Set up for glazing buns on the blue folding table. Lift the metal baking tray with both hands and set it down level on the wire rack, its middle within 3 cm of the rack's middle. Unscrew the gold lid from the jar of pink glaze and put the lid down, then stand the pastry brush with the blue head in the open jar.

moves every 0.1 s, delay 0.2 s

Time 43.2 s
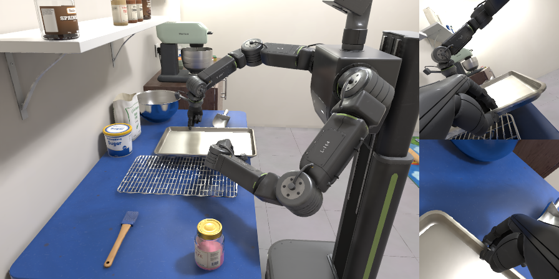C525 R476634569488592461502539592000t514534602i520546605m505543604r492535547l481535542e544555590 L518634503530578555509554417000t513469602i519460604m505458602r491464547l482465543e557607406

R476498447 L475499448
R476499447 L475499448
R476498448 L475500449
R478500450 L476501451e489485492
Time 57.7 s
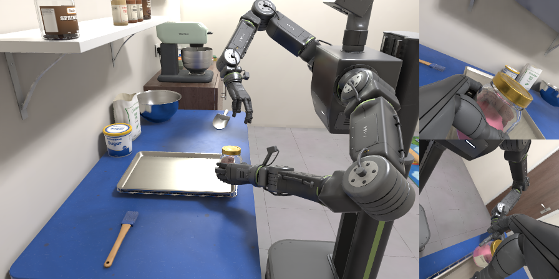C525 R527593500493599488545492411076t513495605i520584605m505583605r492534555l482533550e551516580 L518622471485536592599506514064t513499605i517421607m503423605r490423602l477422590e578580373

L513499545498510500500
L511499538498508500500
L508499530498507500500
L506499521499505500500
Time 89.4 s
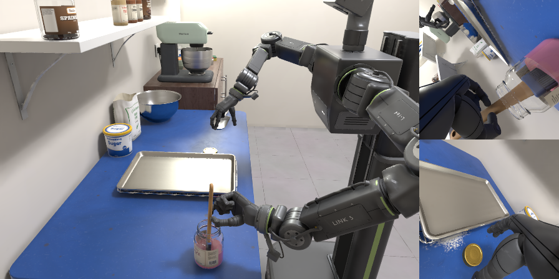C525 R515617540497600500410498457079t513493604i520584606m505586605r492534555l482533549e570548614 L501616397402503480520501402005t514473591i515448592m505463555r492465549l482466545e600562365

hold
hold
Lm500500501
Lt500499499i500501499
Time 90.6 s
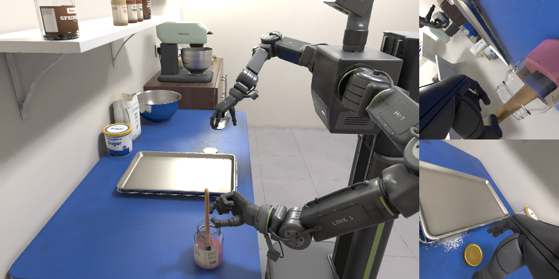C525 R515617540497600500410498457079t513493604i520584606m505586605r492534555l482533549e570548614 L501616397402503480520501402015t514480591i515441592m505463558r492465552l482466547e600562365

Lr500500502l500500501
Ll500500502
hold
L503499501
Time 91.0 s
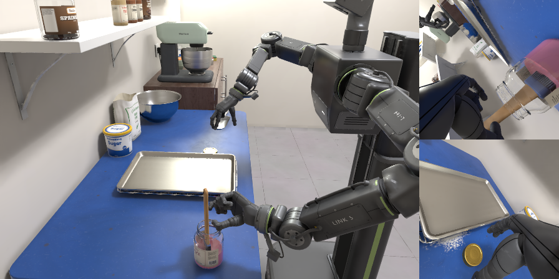C525 R515617540497600500410498457079t513493604i520584606m505586605r492534555l482533549e570548614 L501616397402503480520501402025t513486591i513434592m505463562r492467554l482467549e600562365

L506499501
L512499502
L518498504e512496499
L524497505e516495500
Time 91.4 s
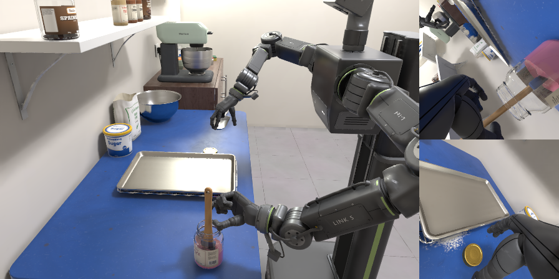C525 R515617540497600500410498457079t513493604i520584606m505586605r492534555l482533549e570548614 L502616398402503480520501402025t513486591i513434592m505463562r492467555l482467550e601563365

L528497506e519493500
L531493506e525492501
L535489507e527488502
L537485507e531484503
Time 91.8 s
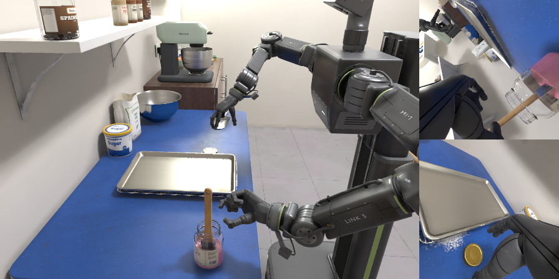C525 R515617540497600500410498457079t513493604i520584606m505586605r492534555l482533549e570548614 L510616399402503480520501402025t513487591i513434592m505463562r492467555l482467550e609560365

L538483508
L533484506
L525487505
L515492503
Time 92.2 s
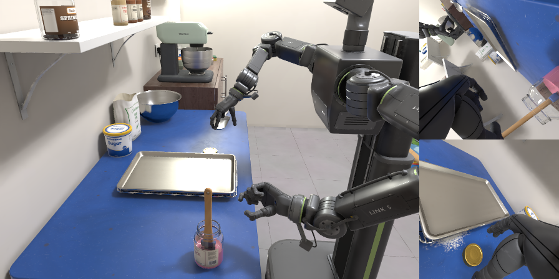C525 R515617540497600500410498457079t513493604i520584606m505586605r492534555l482533549e570548614 L522611402402503480520501402025t513487591i513434592m505463562r492467555l482467550e620555367

L508496502
hold
hold
hold
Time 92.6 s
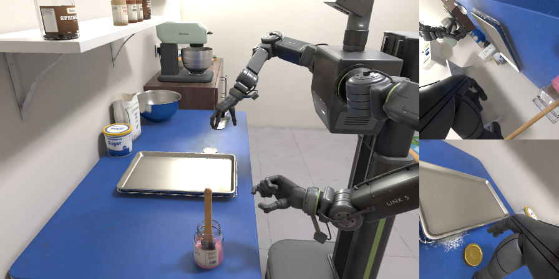C525 R515617540497600500410498457079t513493604i520584606m505586605r492534555l482533549e570548614 L528608403402503480520501402025t513487591i513434592m505463562r492467555l482467550e624553368

hold
hold
hold
hold
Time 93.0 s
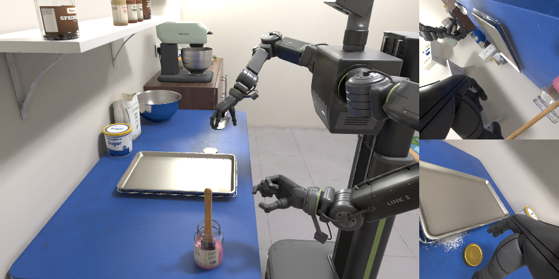C525 R515617540497600500410498457079t513493604i520584606m505586605r492534555l482533549e570548614 L528608403402503480520501402025t513487591i513434592m505463562r492467555l482467550e624553368

hold
hold
hold
hold
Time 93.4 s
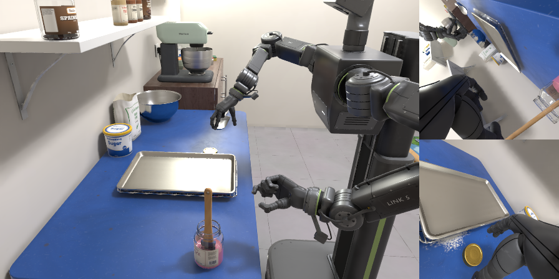C525 R515617540497600500410498457079t513493604i520584606m505586605r492534555l482533549e570548614 L528608403402503480520501402025t513487591i513434592m505463562r492467555l482467550e624553368

hold
hold
hold
hold
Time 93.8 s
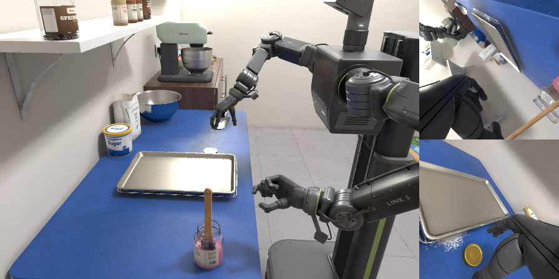C525 R515617540497600500410498457079t513493604i520584606m505586605r492534555l482533549e570548614 L528608403402503480520501402025t513487591i513434592m505463562r492467555l482467550e624553368

hold
hold
hold
hold
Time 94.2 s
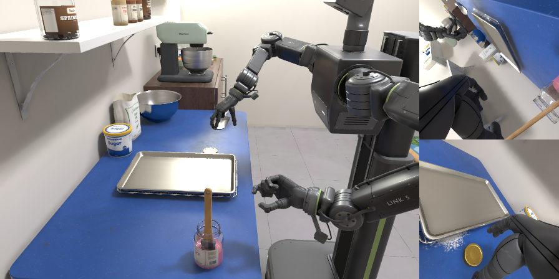C525 R515617540497600500410498457079t513493604i520584606m505586605r492534555l482533549e570548614 L528608403402503480520501402025t513487591i513434592m505463562r492467555l482467550e624553368

done
